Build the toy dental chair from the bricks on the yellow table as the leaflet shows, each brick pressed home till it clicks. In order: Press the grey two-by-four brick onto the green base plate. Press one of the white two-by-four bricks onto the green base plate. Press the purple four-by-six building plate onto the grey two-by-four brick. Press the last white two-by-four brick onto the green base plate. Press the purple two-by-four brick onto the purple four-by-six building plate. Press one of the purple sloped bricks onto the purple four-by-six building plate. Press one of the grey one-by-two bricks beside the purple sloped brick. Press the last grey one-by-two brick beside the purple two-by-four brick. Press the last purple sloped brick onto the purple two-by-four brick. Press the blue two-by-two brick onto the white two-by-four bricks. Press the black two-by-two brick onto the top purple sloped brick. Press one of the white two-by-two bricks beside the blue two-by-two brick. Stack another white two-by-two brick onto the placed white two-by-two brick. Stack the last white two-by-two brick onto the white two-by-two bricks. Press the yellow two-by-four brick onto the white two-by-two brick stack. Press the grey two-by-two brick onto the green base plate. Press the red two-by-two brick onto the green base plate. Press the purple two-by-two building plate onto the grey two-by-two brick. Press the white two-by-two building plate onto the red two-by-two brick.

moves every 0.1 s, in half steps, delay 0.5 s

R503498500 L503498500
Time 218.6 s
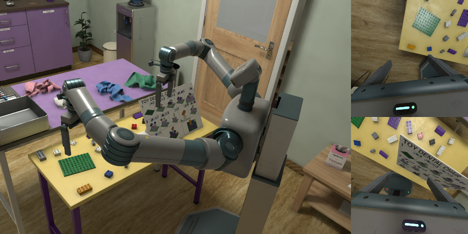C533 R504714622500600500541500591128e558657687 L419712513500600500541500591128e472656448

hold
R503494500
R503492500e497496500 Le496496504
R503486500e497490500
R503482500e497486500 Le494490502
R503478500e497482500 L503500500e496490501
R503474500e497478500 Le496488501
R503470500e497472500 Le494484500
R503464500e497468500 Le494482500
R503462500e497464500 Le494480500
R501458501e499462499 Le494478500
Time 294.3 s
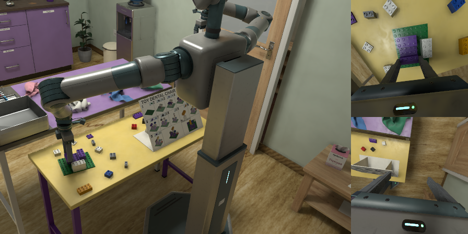C533 R557670724500600500572500569128e640619720 L388772562500600500551500414063e405645503

L502532496
L502528496e495508518
L502516496
L502504496
L502502496
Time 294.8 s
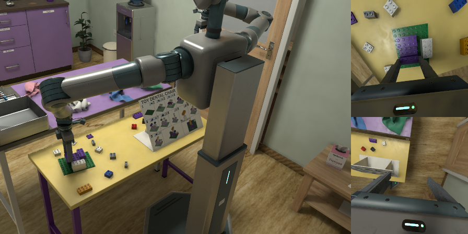C533 R558670725500600500572500569128e640619720 L388773563500600500551500414063e404646504

hold
hold
hold
hold
hold
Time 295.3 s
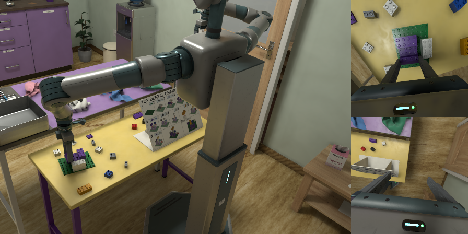C533 R557670725500600500572500569128e640619720 L388773563500600500551500414063e404646505

L502502496500500500510
L502502496500500500508
hold
hold
L501490499
L501476499
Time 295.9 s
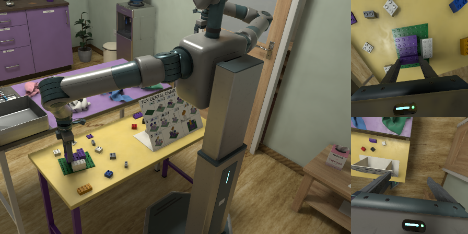C533 R557670725500600500572500569128e640619720 L388773563500600500551500414063e404645505

L507460499500498500500
L518446500500492500500
L544448501500480500466
L576458502500466500500
L607472504500454500500
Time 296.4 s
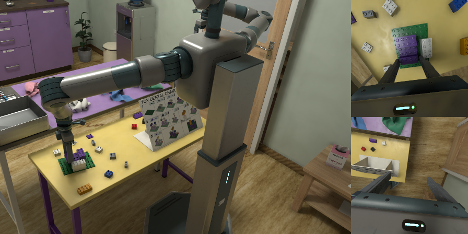C533 R557669724500600500572500569128e640619720 L388773563500600500551500414071e404645505

L629484503500444500500
L642494503500438500500
L646504502499436499500
L646514504499436499500e495534521
L643528504501436499500e494548535
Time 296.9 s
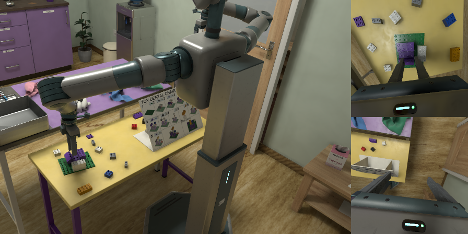C533 R557669724500600500572500569128e640619720 L396764563500600500562500421037e406642499

L643538504501436499500
L642544503501436499500
L636542502501440499500
L625538502500446500500
L600530502500454500500
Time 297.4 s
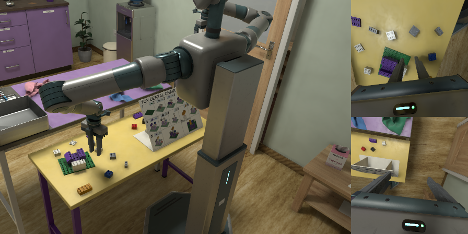C533 R557670724500600500572500569128e640619720 L426764564500600499590500456037e408646497

L574522502500466500500
L545514500501480499500
L523508499501490499500
L509502498
hold
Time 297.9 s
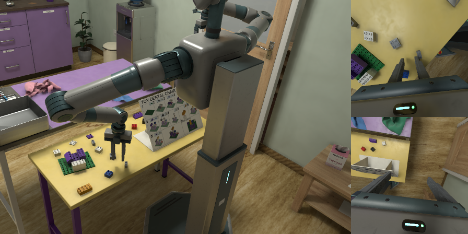C533 R557670725500600500572500569128e640619720 L454773564499600500600500497037e408661506

hold
L503514500499498499500
L503526503499496499500
L501532501
L501528499
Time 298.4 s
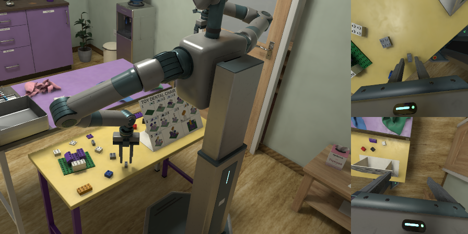C533 R557670725500600500572500569128e640619720 L461775565500600500599500510037e410670509

L501518499
L501508499
Le497498508
hold
hold
hold
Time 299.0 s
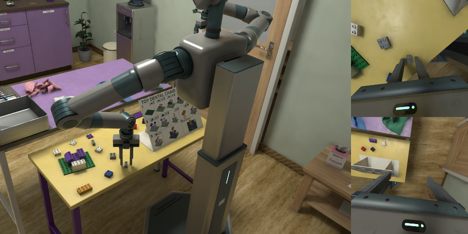C533 R557670725500600500572500569128e640619720 L461780565501600499599499512037e410672510

hold
hold
L501500499501500501464
hold
hold
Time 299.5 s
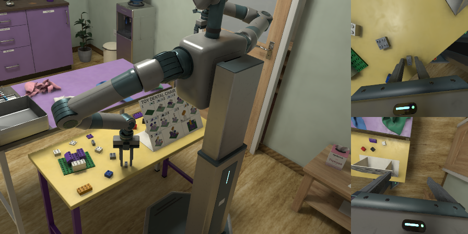C533 R557670725500600500572500569128e640619720 L462781565501600500599499512037e410672511

hold
L499496499
L499486499
L493474498500504500500
L470462497500516500500
L445456495500530500500
L411456493500546500500
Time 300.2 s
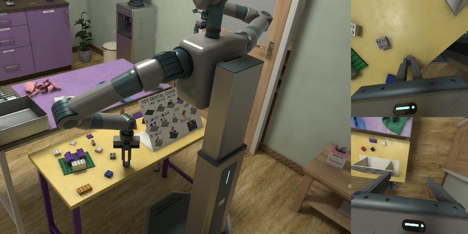C533 R557670725500600500572500569128e640619720 L462781565500600500599500512015e410673511

L387456493500558500500
L370456492500566500500
L366456491500570500500
L364456492500570500500
L364456492500570500500e501432467
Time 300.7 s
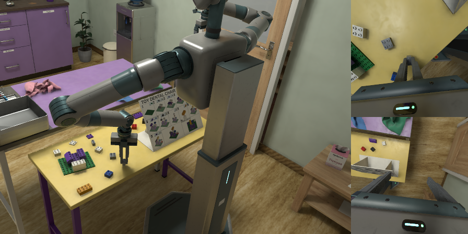C533 R557670725500600500572500569128e640619720 L457776565500600500600500504015e409667509

L367464492500570500500e500446479
L371474494500568503500e498460491
L381496493500564503500
L396514494500556503500
L421522495501542501500
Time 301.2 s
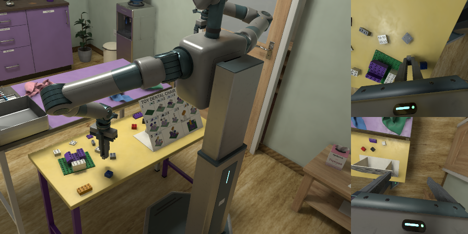C533 R557670724500600500572500569128e640619720 L431767563501600500591499459015e407649499

L446518497501530501500
L470510497
hold
hold
hold
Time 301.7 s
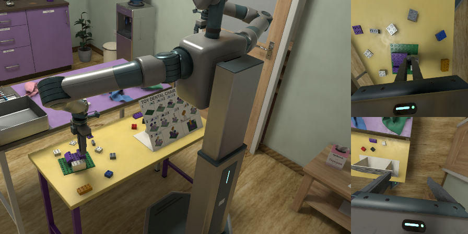C533 R557669724500600500572500569128e640619720 L405763562500600499562499422015e407641497

hold
L504508499
L506516500
L506516500
L501508499500502500500
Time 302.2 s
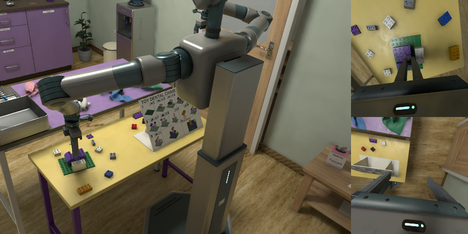C533 R557670724500600500572500569128e640619720 L398766562500600500551500414015e406641499

hold
L497500497
L496500496500500500500
hold
L500500497
L503500500
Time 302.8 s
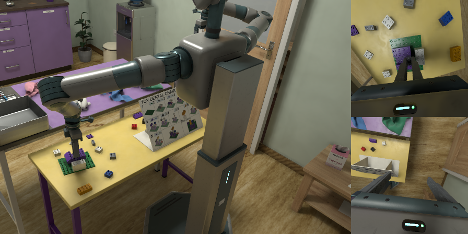C533 R557670724500600500572500569128e640619720 L398768562500600500551500414015e406642500

L506500500
L507500502
L504500502
L500500500
L499500499
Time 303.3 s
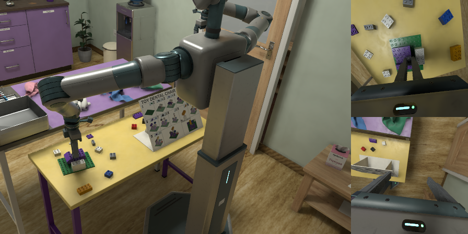C533 R557670724500600500572500569128e640619720 L397768562500600500551500414015e406642500

hold
hold
L500504497
L501510499
L501518499
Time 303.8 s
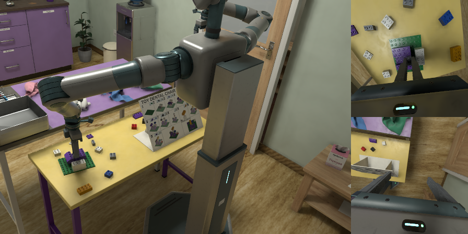C533 R557670724500600500572500569128e640619720 L398769562500600500551500414015e405643501

L501520499
L500514500
L499504501
L501498499
L503498495
L501498499
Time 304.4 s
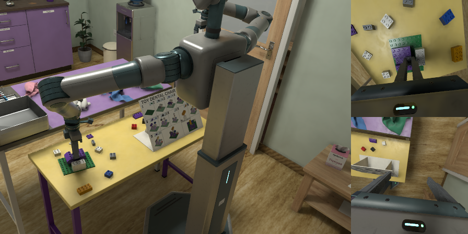C533 R557670724500600500572500569128e640619720 L398770562500600500551500414015e405644501

L500498503
L501498501
L504500496
L503506495
L503512497
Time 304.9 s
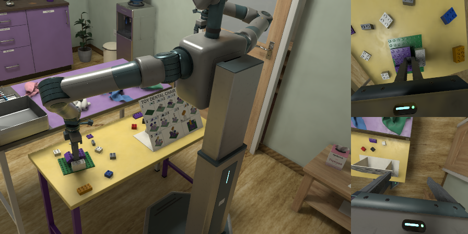C533 R557670724500600500572500569128e640619720 L398772562500600500551500414015e405644502

L501514499
hold
L501504499
L501500499
hold
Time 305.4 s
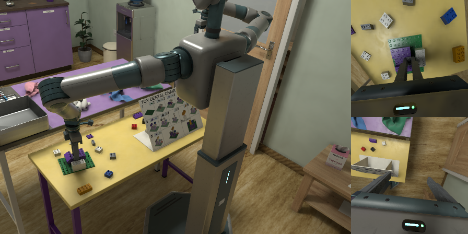C533 R557670725500600500572500569128e640619720 L398772562500600500551500414015e405644502

hold
hold
L501500499500500500510
L501500499500500500508
hold
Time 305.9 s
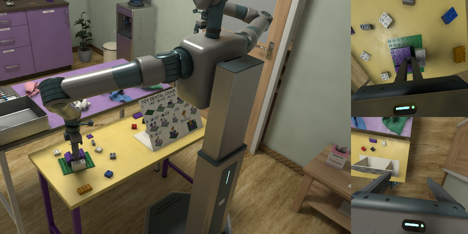C533 R557670725500600500572500569128e640619720 L398773562500600500551500414015e405645502

hold
L501496499
L501484499
L501470501500498500500
L504456510500490500500e499476493
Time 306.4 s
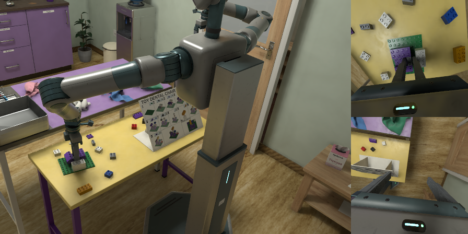C533 R557670724500600500572500569128e640619720 L398773562500600500551500414023e405645502

L506448522500478500500
L513454545500456500500
L520466565500436500514
L525480585500418500500
L527490594499408499500
L528502601500402500500
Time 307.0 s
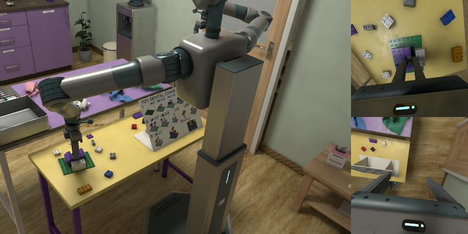C533 R557669724500600500572500569128e640619720 L398769562500600500552500415023e405643501

L531516601500400500500e480538592
L531534601500400500500e484546600
L530548597500402500500e490552603
L526552589500412500500
L524548575500424500500
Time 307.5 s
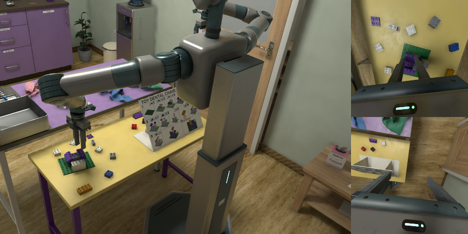C533 R557670724500600500572500569128e640619720 L402763576500600500585500447037e403644508

L517536555501444501500
L512524535501462501500
L506512519
hold
L501500501
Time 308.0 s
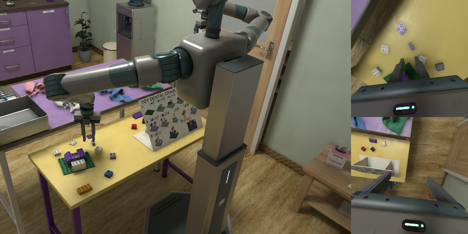C533 R557670725500600500572500569128e640619720 L408770597501600499599500515037e400653528

hold
hold
L500512500500492500500
L500524500500484500500
L500530500
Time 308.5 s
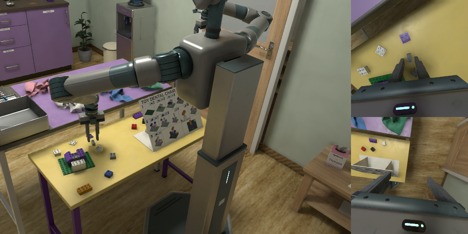C533 R557670725500600500572500569128e640619720 L410775605500600499591500542037e400659536

L500528500
hold
L501508499
hold
hold
hold
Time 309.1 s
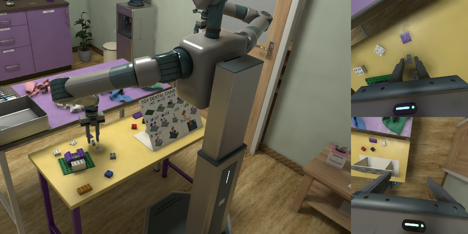C533 R557670725500600500572500569128e640619720 L410779606500600499588500547037e401661537

hold
L500498497500500500464
hold
hold
hold
hold
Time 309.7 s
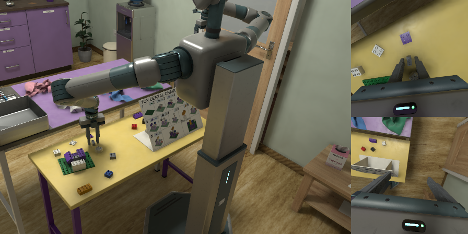C533 R557670725500600500572500569128e640619720 L410781606500600499588500548037e402663538

L500488497501498501500
L498474494501492501500
L493460483500476500500
L485450468501458499500e494468460
L476446452500436500500
L470444439500420500500
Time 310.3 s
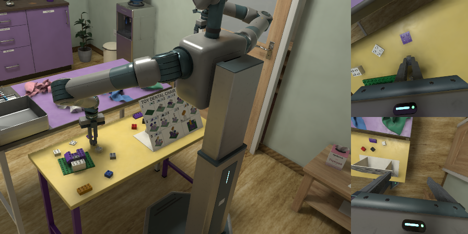C533 R557670725500600500572500569128e640619720 L410781606500600499588500548015e402663538

L466446431499410499500
L463446428500406500500
L464452430500404500500
L463462428500404500500
L464482430500404500500e513480440
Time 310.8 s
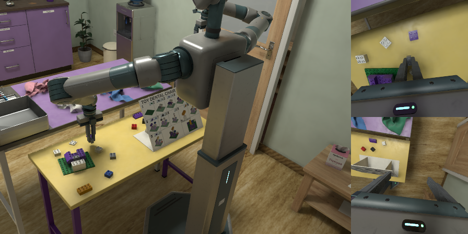C533 R557670725500600500572500569128e640619720 L407773601500600500576500565015e401658531

L464502430500406500500e513486451
L467516436500412500500
L472520442500424500500
L479516455500442500500
L486512469500462500500
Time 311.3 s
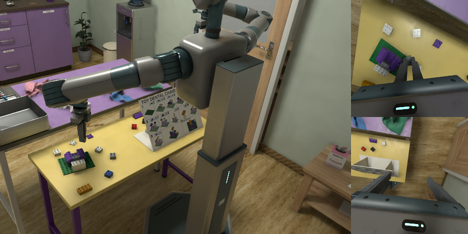C533 R557670724500600500572500569128e640619720 L400763587500600500517500598015e403652514

L494506484500478500500
hold
hold
hold
hold
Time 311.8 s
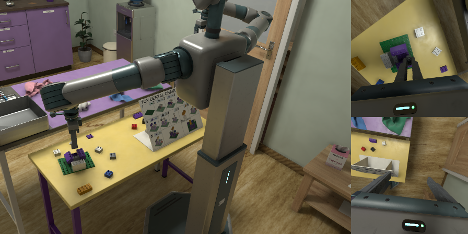C533 R557670724500600500572500569128e640619720 L393765574500600500458500591015e405651504

L503508500
L506516500
L506516500
hold
L501502499
L500500497
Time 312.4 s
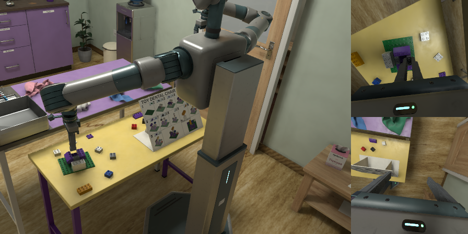C533 R557670725500600500572500569128e640619720 L392766572500600500449500586015e406651503

L497500497
L496502496
L499500499
L503500500
L504498502
L507500502
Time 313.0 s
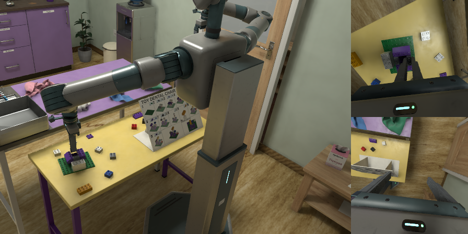C533 R557670724500600500572500569128e640619720 L392768573500600500449500586015e406652504

L503500500
hold
L499500499
hold
hold
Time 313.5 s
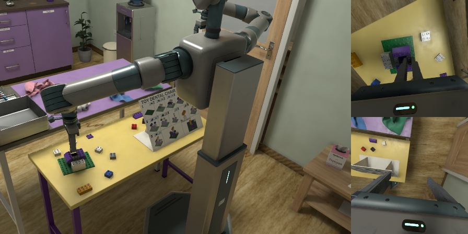C533 R557670724500600500572500569128e640619720 L392769572500600500449500586015e406652504

hold
L501504499
L501510499
L503518497
L503520497
L501514501
L500504503
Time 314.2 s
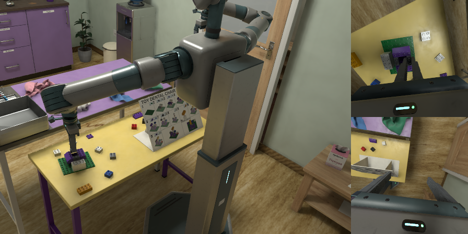C533 R557670724500600500572500569128e640619720 L392769573501600500449500586015e406652504

L501498499
L503498495
L500498497
L499498501
L500498500
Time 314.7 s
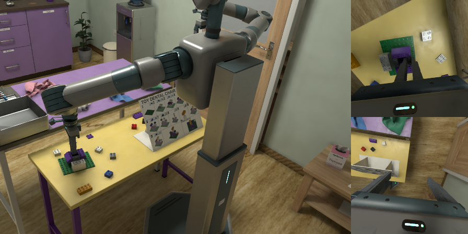C533 R557670724500600500572500569128e640619720 L392772573500600500449500586015e406654505

L504500496
L503506495
L503514497
L501514499
hold
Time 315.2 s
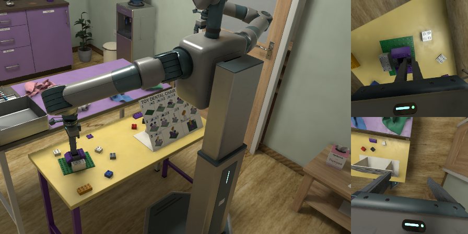C533 R557670724500600500572500569128e640619720 L392772573501600500449500586015e406654505

L501504499
L501502499
L501500499
hold
hold
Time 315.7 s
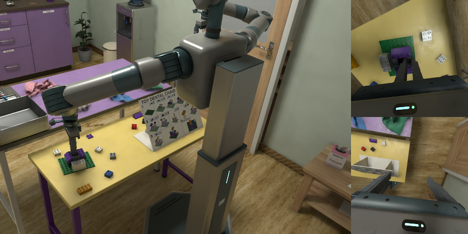C533 R557670724500600500572500569128e640619720 L392773573500600500449500586015e406655506

L501500499500500500510
hold
hold
hold
L501492499
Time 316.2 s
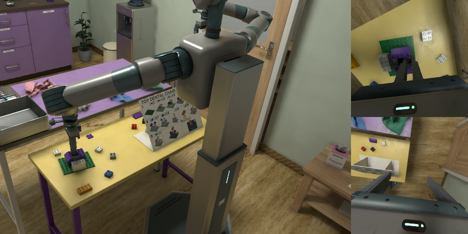C533 R557670725500600500572500569128e640619720 L392773573500600500449500586015e406655506

L501478499
L504462504501502501500e498480494
L509448513501506501500e496476496
L525448534500512500540e491480511
L542456562500522500540
L558472590500530500540
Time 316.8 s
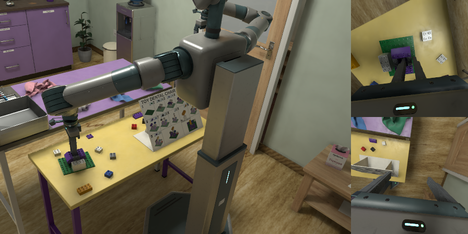C533 R557670724500600500572500569128e640619720 L392773573500600500449501586025e406655506

L569486607500536500519
L575496615499540499500
L577502619500542500500e482532612
L579506619500542500500e486532620
L579508619500540500500e491532626
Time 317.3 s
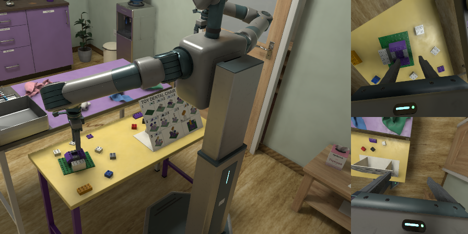C533 R557669724500600500572500569128e640619720 L397764579500600500457500590076e405651506

L579510619500540500500e498532627
L577510619500540500500e505532629
L577510619501542499500e512528631
L578510618501542499500
L578510618501542499500
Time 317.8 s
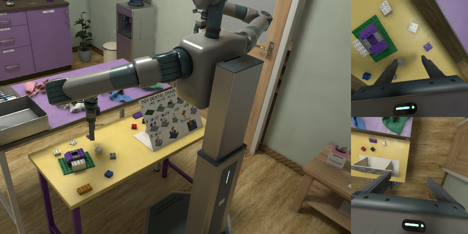C533 R557670725500600500572500569128e640619720 L412764604500600500485500599084e401657526

L578510618501540501500
L577510619501540501500e540520633
L578510618501540501500e547514635
L577508619500542500500
L578508618501542499500
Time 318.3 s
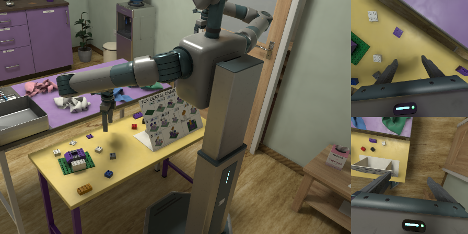C533 R557670725500600500572500569128e640619720 L428766630500600500515500599084e402663553

L577510619503542500500
L577512616503540500500
L573518612501538501500e585516614
L568524603501536501500e589518603
L556526584503530500500e580516587
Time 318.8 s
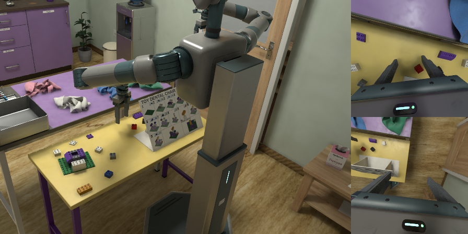C533 R557670725500600500572500569128e640619720 L445769655500600499544501590084e411668581

L540520560503522500500e563516559
L523512535
L512506516503506500500
hold
hold
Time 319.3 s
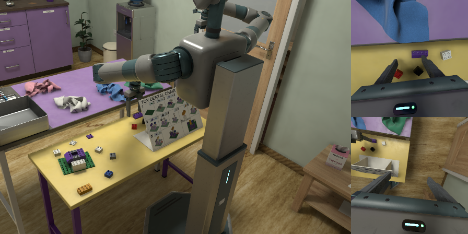C533 R557670725500600500572500569128e640619720 L460773679500600499568501574084e427671606

L500498497500500500500
L500498497
hold
L500500497
L500510497
